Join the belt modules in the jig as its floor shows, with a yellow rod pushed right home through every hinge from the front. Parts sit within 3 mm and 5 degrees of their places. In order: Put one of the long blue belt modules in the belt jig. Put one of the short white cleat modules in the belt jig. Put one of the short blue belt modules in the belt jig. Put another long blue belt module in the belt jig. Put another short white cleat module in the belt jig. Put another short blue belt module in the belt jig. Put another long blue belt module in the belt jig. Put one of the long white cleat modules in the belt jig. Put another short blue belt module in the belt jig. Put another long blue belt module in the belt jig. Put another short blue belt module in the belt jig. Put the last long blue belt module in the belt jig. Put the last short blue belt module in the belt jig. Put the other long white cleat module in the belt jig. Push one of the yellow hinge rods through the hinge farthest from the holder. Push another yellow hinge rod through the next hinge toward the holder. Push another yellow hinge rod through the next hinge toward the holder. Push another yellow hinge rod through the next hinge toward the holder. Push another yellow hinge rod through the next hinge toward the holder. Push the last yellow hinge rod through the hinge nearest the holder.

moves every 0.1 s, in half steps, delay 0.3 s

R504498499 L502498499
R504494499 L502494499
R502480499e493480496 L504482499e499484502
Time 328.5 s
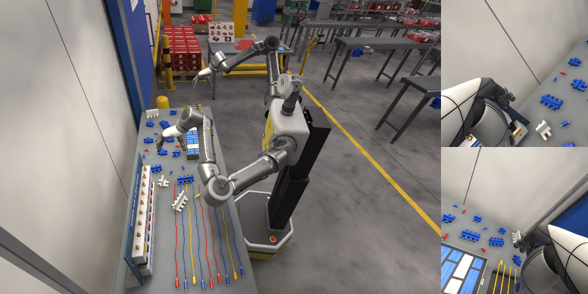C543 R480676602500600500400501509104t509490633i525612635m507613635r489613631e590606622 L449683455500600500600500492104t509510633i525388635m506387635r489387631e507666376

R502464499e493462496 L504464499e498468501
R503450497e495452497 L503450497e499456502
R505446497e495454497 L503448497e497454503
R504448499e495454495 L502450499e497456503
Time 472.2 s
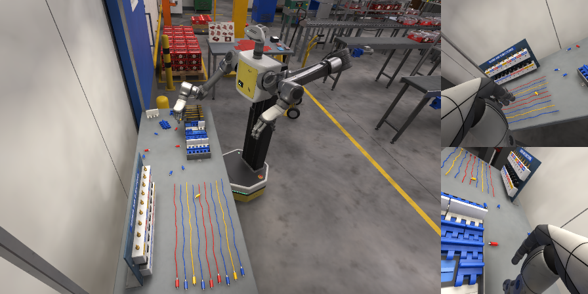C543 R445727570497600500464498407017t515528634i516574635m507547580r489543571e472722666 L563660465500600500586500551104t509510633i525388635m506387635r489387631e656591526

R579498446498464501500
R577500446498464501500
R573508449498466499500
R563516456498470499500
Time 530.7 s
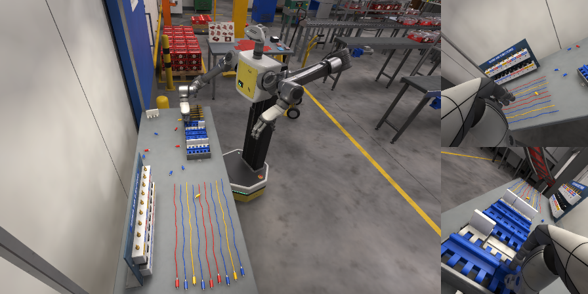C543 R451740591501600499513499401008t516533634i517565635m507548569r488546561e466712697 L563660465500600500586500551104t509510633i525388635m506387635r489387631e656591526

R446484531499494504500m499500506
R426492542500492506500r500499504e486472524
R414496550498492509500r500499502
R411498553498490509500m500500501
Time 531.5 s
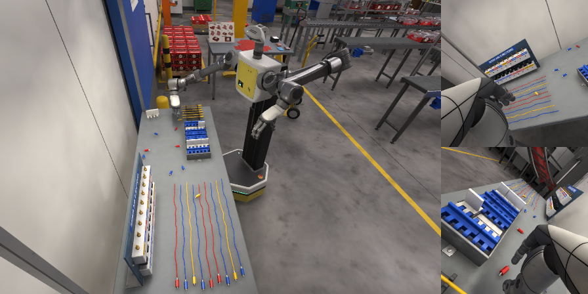C543 R426735604494600497523499403017t515527635i517574635m506547580r489543571e460700705 L563660466500600500586500551104t509510633i525388635m506387635r489387631e656591526

R408498552499490511500
R409500553498492509500
R411500553498492509500
R412500550499490511500
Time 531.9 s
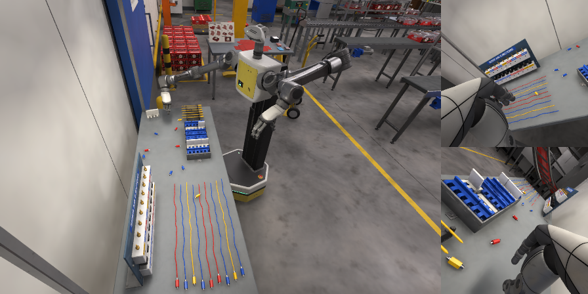C543 R406735615488599495530499404017t515527635i517574635m506547580r489543571e457694707 L563660466500600500586500551104t509510633i525388635m506387635r489387631e656591526

R410500551499490511500
R417508547498492509500
R428518540498494509500
R450528530500494506500
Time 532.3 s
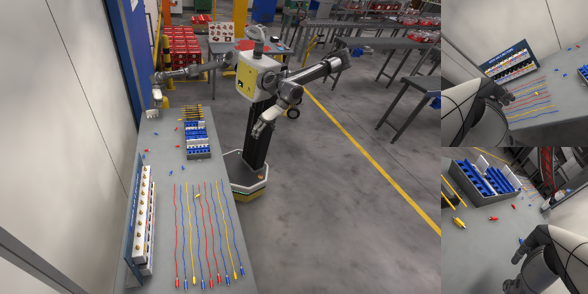C543 R386735626482598492536499407017t515527635i517574635m506547580r489543571e452689704 L563660466500600500586500551104t509510633i525388635m506387635r489387631e656591526

R472532520
R490528509
R497512503501500502500
hold
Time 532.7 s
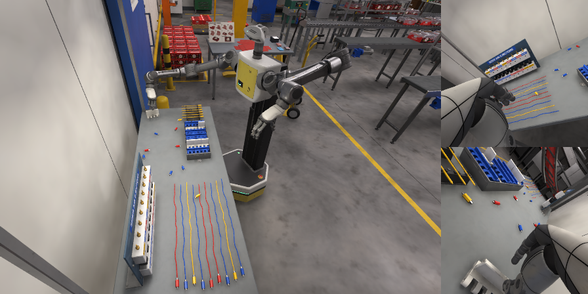C543 R374741632479597490540499408017t515527635i517574635m506547580r489543571e449687697 L562660466500600500586500551104t509510633i525388635m506387635r489387631e656591526

R502498501
hold
R502498501
hold
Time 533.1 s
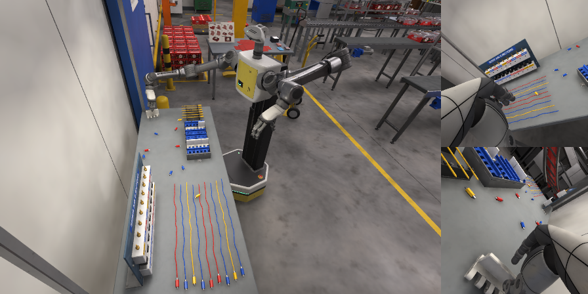C543 R373743632479597490540499409017t515527635i517574635m506547580r489543571e449688696 L563660466500600500586500551104t509510633i525388635m506387635r489387631e656591527

R502498499
R504498499
hold
hold
hold
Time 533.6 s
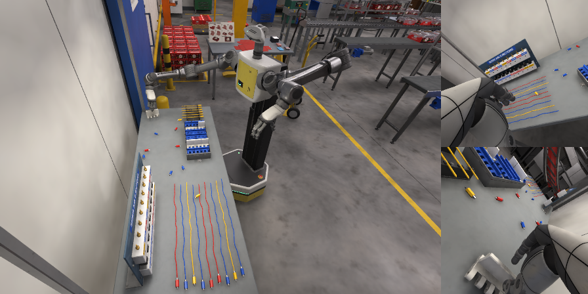C543 R374743632479597490540499409017t515527635i517574635m506547580r489543571e449688696 L563660466500600500586500551104t509510633i525388635m506387635r489387631e656591526

R501510502501500502500t501505500i500498500
R502522501t501506500i499496500
R502528501499500502500t501506500
R502524501t501505500i500496500
R502512501t501505500i501495500
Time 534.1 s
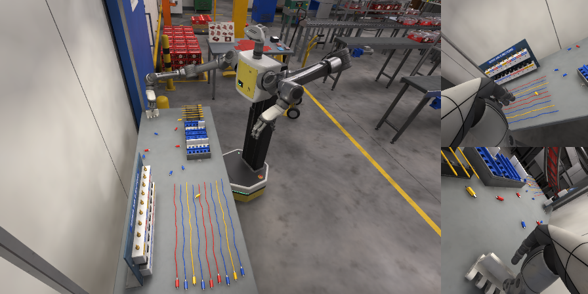C543 R374745632478597490540500408012t515531635i517573635m506547580r489543571e450689695 L563660466500600500586500551104t509510633i525388635m506387635r489387631e656591526

R502502501t501505500
Rt501505500i500495500
Rt501505500i500496500
Rt501505500i500495500
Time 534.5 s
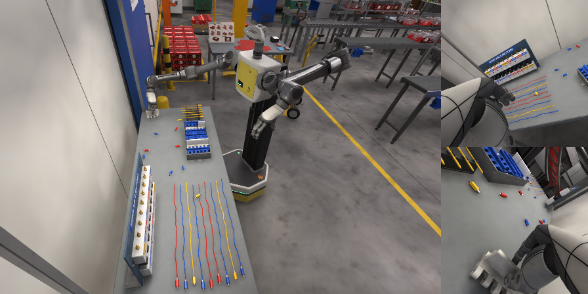C543 R374749632477597490540500409003t516538635i517567635m507547580r489543571e450690695 L563660466500600500586500551104t509510633i525388635m506387635r489387631e656591526

Rt501505500i501495500
Rt500502499i500499499
Rt501509497i501492497m500500499r500500499
R502494501t501516493i502485494m500500496r500500497
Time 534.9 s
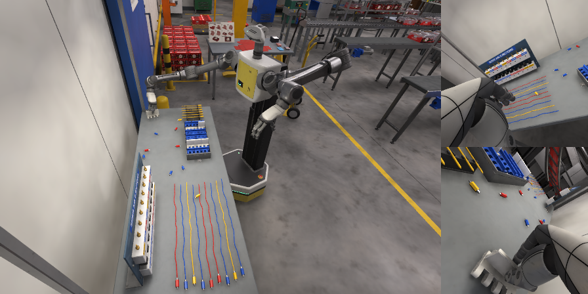C543 R374749632477597490540500408000t517542635i517563636m506547580r489543571e450690695 L563660466500600500586500551104t509510633i525388635m506387635r489387631e656591526

R502470501t502520492i503481493r500500497
R504440499t502519492m500500497r500500497
R511410495500502500500t502518493m500500497r500500497
R520394490t501518492i503481492m500500497r500500497
R533396483500502500500t501518492m500500497r500500497
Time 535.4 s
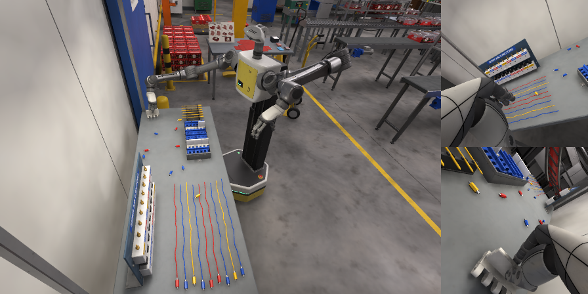C543 R374745632477597490540500408000t517544634i517562635m507547577r489543568e450689697 L562660466500600500586500551104t509510633i525388635m506387635r489387631e656591526

R547412473498504499500t501518492m500500497r500501497
R562440463498506499500t501519493m500500497r500501497
R575464455498506499500t501519493i503482493m500500497r500501497
R588484450498506499500t501519493m500500497
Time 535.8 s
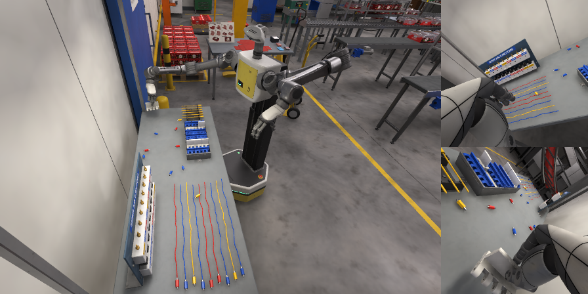C543 R379724629476597491539500408000t517543634i517562635m507548573r489544564e450684704 L563660466500600500586500551104t509510633i525388635m506387635r489387631e656591526

R597494445495508497500t501519493m500501497r500501498
R600498442495508497500t501519493r499502499
R600498440497508497500t501519492
R598500441498508499500t501519492
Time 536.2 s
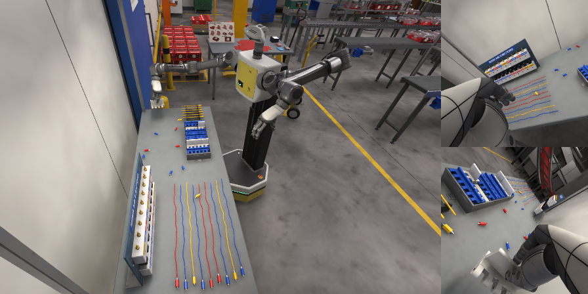C543 R395718619476597491534499406000t517543634i517562635m507548569r489545561e454687709 L563660466500600500586500551104t509510633i525388635m506387635r489387631e656591526

R598500443496508499500t501519492
R600500442496506499500t501518492
R600498442497506497500t501518493
R598498443497508497500t501518493
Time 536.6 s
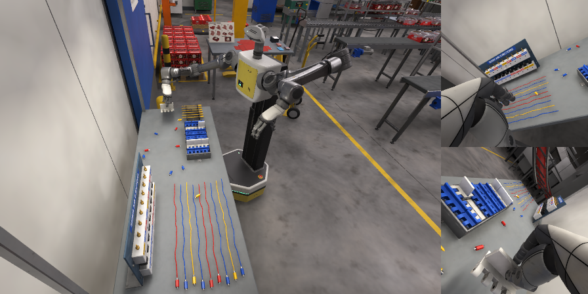C543 R416718606477597491527497404000t517544634i517562635m507549568r488547560e457694708 L563660466500600500586500551104t509510633i525388635m506387635r489387631e656591526

R598498443496508499500t501518493
R600498442496508499500t501519493
R597500445498508499500t501519493
R581508454498506499500t501519492
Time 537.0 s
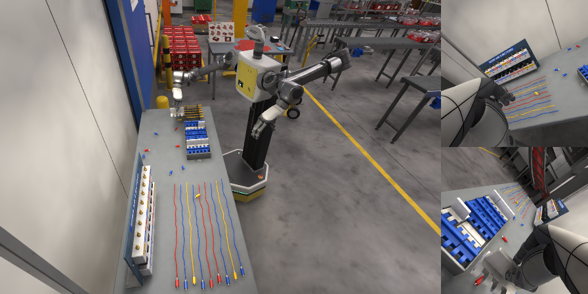C543 R437718593477597490522495403000t517543634i517562635m507549568r488547560e459702700 L563660465500600500586500551104t509510633i525388635m506387635r489387631e656591526

R561518465498504499500t501519492
R535536482t501519492
R514548496t501518493
R503552503t501518493
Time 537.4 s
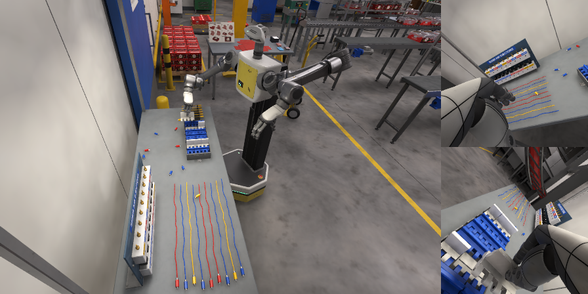C543 R456719582477597490516493402000t517544634i517562635m507549568r488547560e462710689 L563660465500600500586500551104t509510633i525388635m506387635r489387631e656591526

R501546504t501518493
R501528504t501518493
R501508502t501518493
Rt501518493
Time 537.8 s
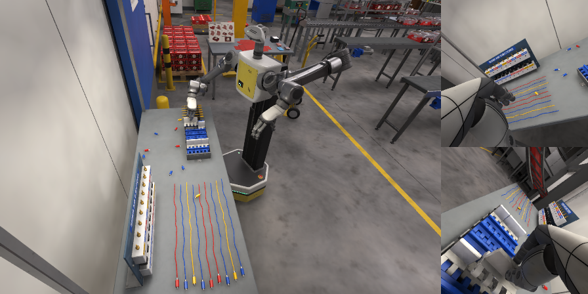C543 R459729580477597489516493402000t517544634i517562635m507549568r488547560e467716690 L563660466500600500586500550104t509510633i525388635m506387635r489387631e656591526

Rt501518493
R501498504t501518493
Rt501518493
R499498504t501518493
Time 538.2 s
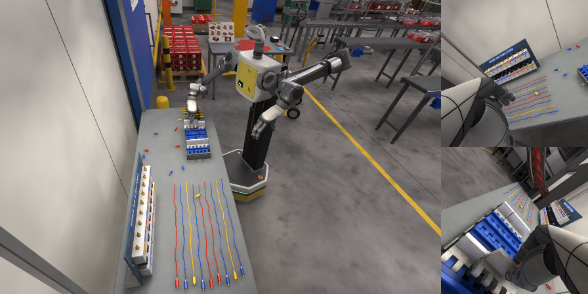C543 R459732580477597489516493402000t517543634i517562635m507549568r488547560e468716691 L563660465500600500586500551104t509510633i525388635m506387635r489387631e656591526

R500498506t501518493i504481492
Rt501518493
R501498504501502502500t501518493i503481492
Rt501518493
R501498502500500500500t501518493
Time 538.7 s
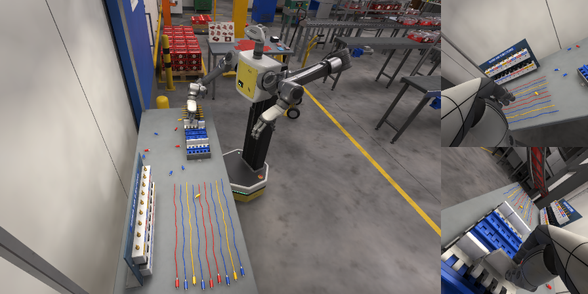C543 R458732580477597489516493402000t517544634i520562635m507549568r488547560e468716691 L563660465500600500586500551104t509510633i525388635m506387635r489387631e656591526

R501498502498504501500t501518493
R501498504494512502500t501518493
R503498503492518502500t501518493e532530498
R503498503493518504500t501518493
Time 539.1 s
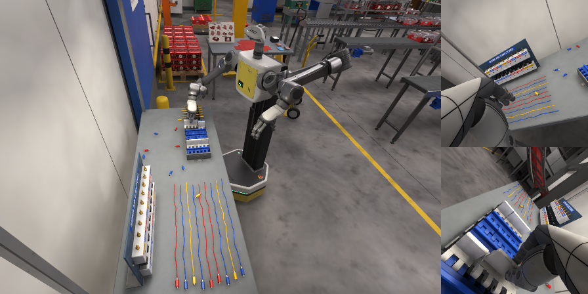C543 R458732580476597490514493401000t517543634i517562635m507549568r488547560e468717691 L563660465500600500586500551104t509510633i525388635m506387635r489387631e656591526

R503498503495514503500t501518493
Rt501518493
Rt501518492
Rt501518492
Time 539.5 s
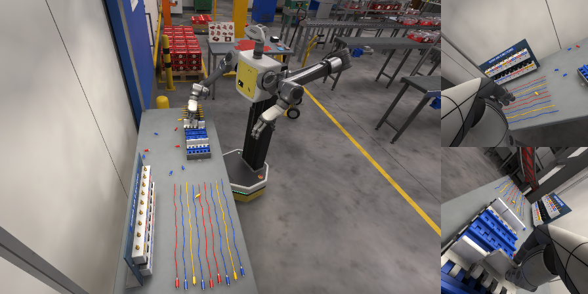C543 R459732580473596488503488401000t517543634i517562635m507549568r488547560e474722690 L563660465500600500586500551104t509510633i525388635m506387635r489387631e656591526

Rt501519493
R501498502500494500500t501519493
R499498502504486499500t501519493
R499498502506482498500t501519493
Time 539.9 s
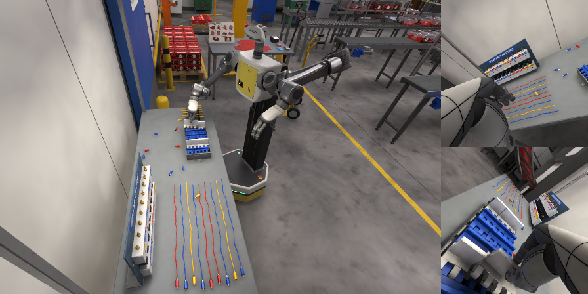C543 R458732580473596488502488401000t517543634i517561635m507549568r488547560e475722690 L563660465500600500586500550104t509510633i525388635m506387635r489387631e656591526

R499498502506482498500t501519493
R501498502504486499500t501519493
R501498504t501519492
Rt501519492
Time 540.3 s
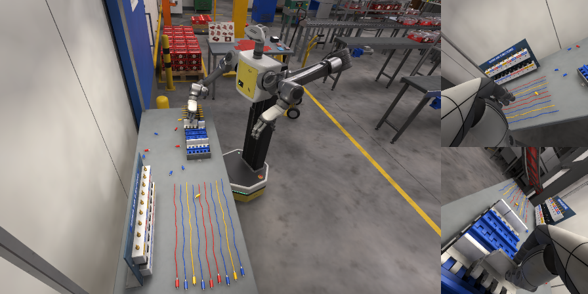C543 R458732580475596488513491401000t517543634i517562635m507549568r488547560e470718691 L563660465500600500586500551104t509510633i525388635m506387635r489387631e656591526

Rt501519492
Rt501518493
R503500503t501518493
R509502504502498499500t501518493
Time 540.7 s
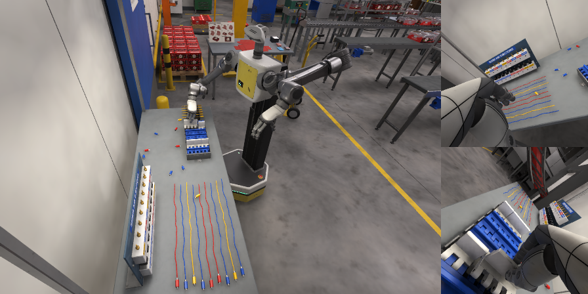C543 R458732580476596488516492402000t517543634i517562635m507549568r488547560e469717691 L563660465500600500586500551104t509510633i525388635m506387635r489387631e656591526

R511502503t501518493
R507502502t501518493
R503504503t501518493
R501506504t501518493
R501510502t501518493
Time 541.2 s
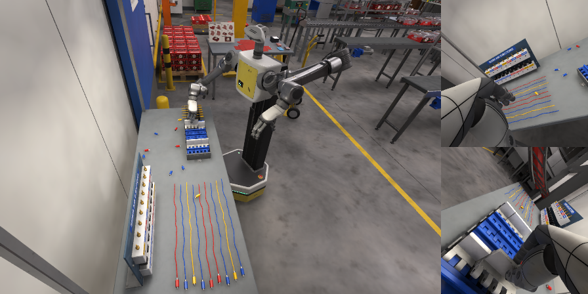C543 R460732580476596489517493402000t517543634i517562635m507549568r488547560e469717691 L563660465500600500586500551104t509510633i525388635m506387635r489387631e656591526

R501514502t501518493
R501516504t501518493
R501514504t501518493
R501510502t501518493
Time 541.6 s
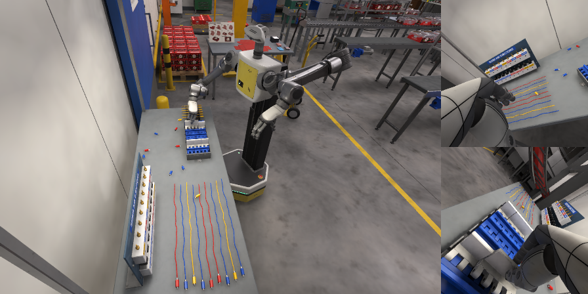C543 R460735580476596489517493402000t517543634i517562635m507549568r488547560e470718692 L563660465500600500586500551104t509510633i525388635m506387635r489387631e656591526

Rt501518493
Rt501518493
Rt501518493
Rt501518493
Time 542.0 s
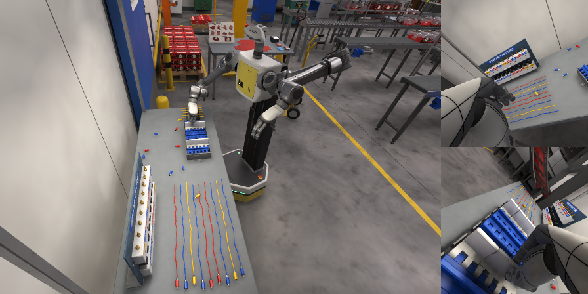C543 R460738580476597489517493402000t517543634i517562635m507549568r488547560e471719692 L563660465500600500586500551104t509510633i525388635m506387635r489387631e656591526

Rt500509497i502490497
R501496504t500499500i500499500
Ri500501500
hold
Rt500500499i500501500
Rt500499500
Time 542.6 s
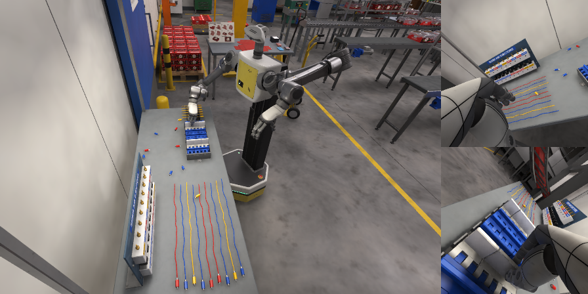C543 R460737581476596489517493402000t517541634i517563636m507549568r488547560e471719692 L563660465500600500586500551104t509510633i525388635m506387635r489387631e656591526

R501484502t499495500i499505500m500500501
R501458502t499492500i499507499m500501504r500498505
R501440502i499505500m500499507r500499505
R501438502m500496506r501499506
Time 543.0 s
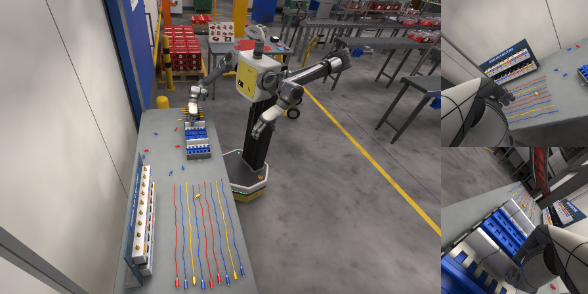C543 R460736580476596489517493402001t517539634i517565636m507549568r488547560e471718692 L563660465500600500586500551104t509510633i525388635m506387635r489387631e656591526

R501456504i500499500m500499506r501499506
R501478504m500500505
Rr500499503
Rm500500502r500499502
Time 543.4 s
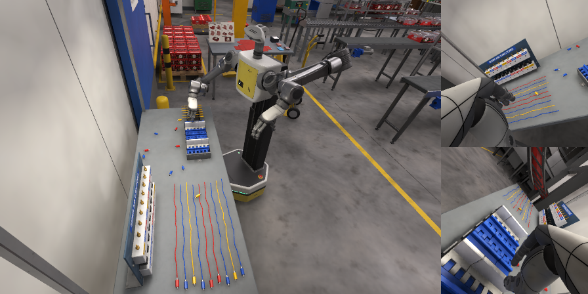C543 R460725580476596489517493402009t516533634i516570636m507546576r489545568e465714690 L563660465500600500586500551104t509510633i525388635m506387635r489387631e656591526

Rm500500501
Rm500500501
hold
B494503495
B484508486
B473515477
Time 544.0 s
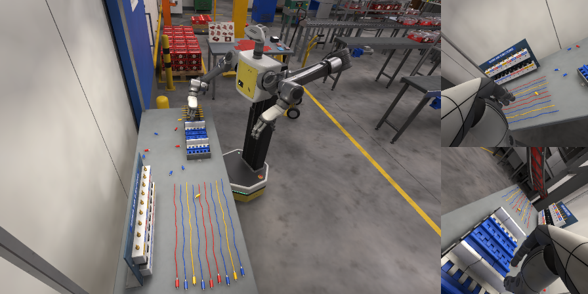C543 R460724581476596489517493402009t516533634i517569635m507547580r489543571e465713689 L563660465500600500586500551104t509510633i525388635m506387635r489387631e656591526

B464520469
B455525461
B449529455
B445532452
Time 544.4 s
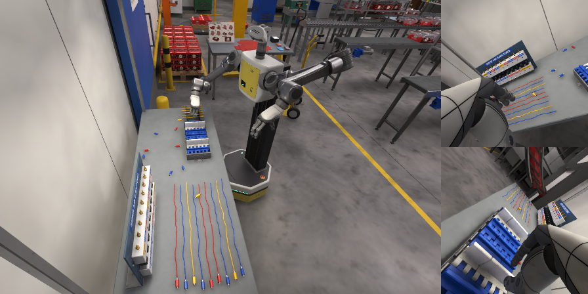C543 R468724589476597491511493401009t516533634i517569635m507547580r489543571e480713697 L563660468500600500589500545104t509510633i525388635m506387635r489387631e662590523

B444532450
B444532450
B446531453
B451528457
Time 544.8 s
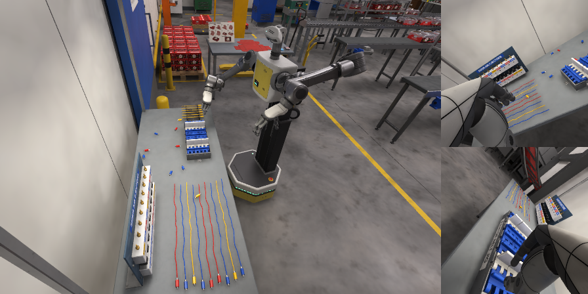C543 R490724605474596494497493400009t516533634i517569635m507547580r489543571e517713710 L568660471500600500595500532104t509510633i525388635m506387635r489387631e671591512

B459523463
B467518471
B477513480
B488506489
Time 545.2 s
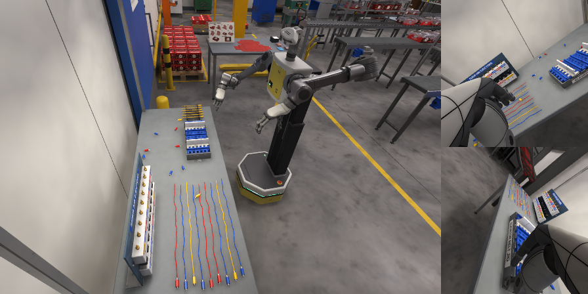C543 R512724616473596498484493402009t516533634i517569635m507547580r489543571e551713718 L572660474499600500598500520104t509510633i525388635m506387635r489387631e678591501

hold
hold
hold
hold
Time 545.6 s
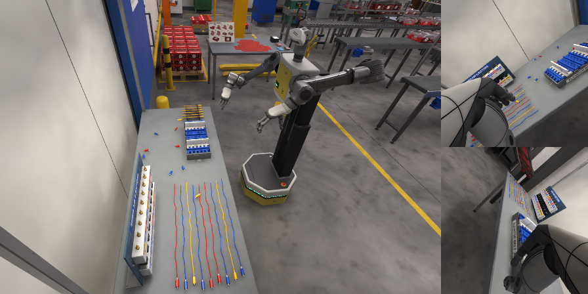C543 R518724619473596499480493402009t516533634i517569635m507547580r489543571e562713719 L572660475500600500599500516104t509510633i525388635m506387635r489387631e680590497

hold
hold
hold
hold
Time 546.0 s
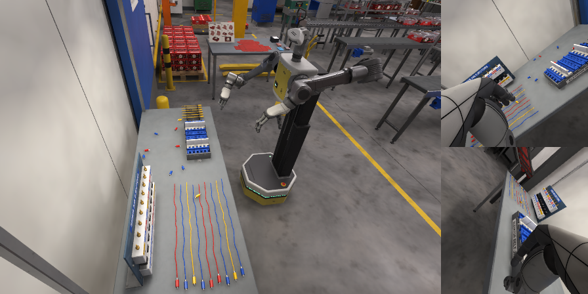C543 R517724619474596499480493402009t516533634i517569635m507547580r489543571e562713719 L572660475500600500599500516104t509510633i525388635m506387635r489387631e681591498

hold
R499500504
R487504520497496503500
R469510537493494506500
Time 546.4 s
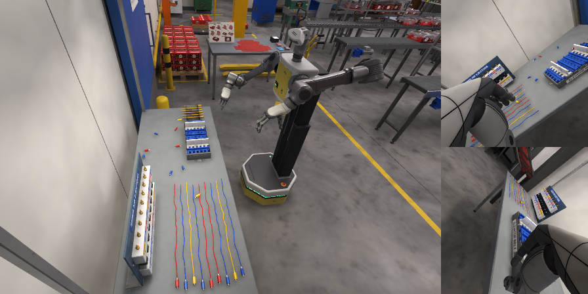C543 R517724619474597499480493402009t516533634i517569635m507547580r489543571e562713719 L571660475500600500599500516104t509510633i525388635m506387635r489387631e681591498

R448518560490490509500
R434522571489488511500
R428526577487486514500
R428526577487486514500
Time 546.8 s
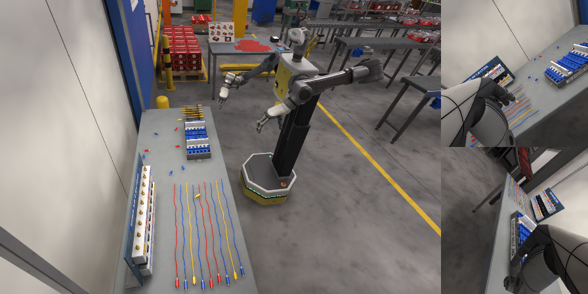C543 R511727626471595494485489402009t516533634i517569635m507547580r489543571e565711727 L572660475500600500599500516104t509510633i525388635m506387635r489387631e681591498

R428526577487486512500e515466548
R428524577487486512500e505466536
R428526579489486511500e498470525
R430526579489486511500e492478510
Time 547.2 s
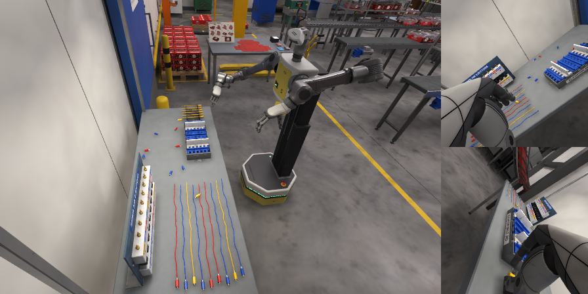C543 R495732642464591481497478402009t516533634i517569635m507547580r489543571e570704739 L572660475500600500599500516104t509510633i525388635m506387635r489387631e681591498

R432526572488486509500e486492493
R437526567490486509500
R453524550492488508500
R471520533493492506500
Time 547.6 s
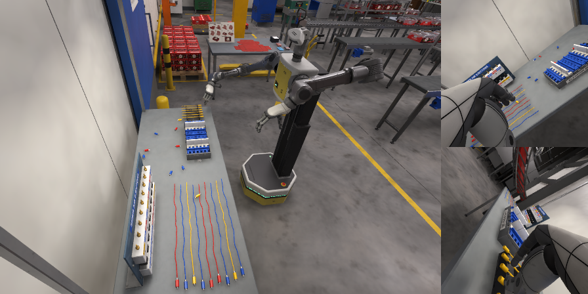C543 R479738657459586469509470405009t516533634i517569635m507547580r489543571e569699742 L572660475500600500599500516104t509510633i525388635m506387635r489387631e681590498

R488512516
hold
hold
hold
